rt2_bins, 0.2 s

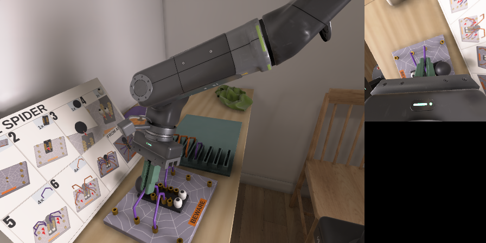R 589 51 98, 14 37 -92, 93 -36 -1, 5. Base. Camera 392 351 459, 30 -82 -48, -94 -33 -2

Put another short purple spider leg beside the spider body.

0 128 128 126 128 128 128 255 128 128 128
